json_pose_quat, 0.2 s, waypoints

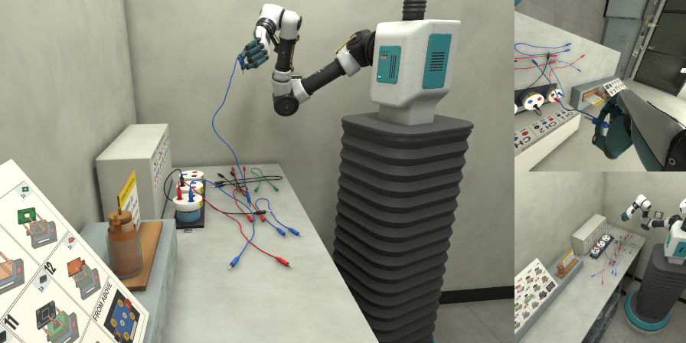R 464 -223 445, 83 -12 -54, -6 95 -29, 1, tips 17 34 107, 19 54 109, 6 46 62, -10 43 56, -22 42 51. Base. Camera 953 867 512, -42 -85 -33, -89 45 0
{"arm": {"position": [0.464, -0.223, 0.445], "rotation": [0.464, -0.095, 0.873, -0.117], "gripper": 0.001, "thumb": [0.017, 0.034, 0.107], "index": [0.019, 0.054, 0.109], "middle": [0.006, 0.046, 0.062], "ring": [-0.010, 0.043, 0.056], "little": [-0.022, 0.042, 0.051]}, "base": [0.000, 0.000, 0.000]}

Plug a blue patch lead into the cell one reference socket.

{"arm": {"position": [0.468, -0.245, 0.406], "rotation": [0.427, 0.054, 0.896, -0.111], "thumb": [0.018, 0.044, 0.101], "index": [0.022, 0.040, 0.100], "little": [-0.022, 0.042, 0.050]}, "base": [0.000, 0.000, -0.001]}
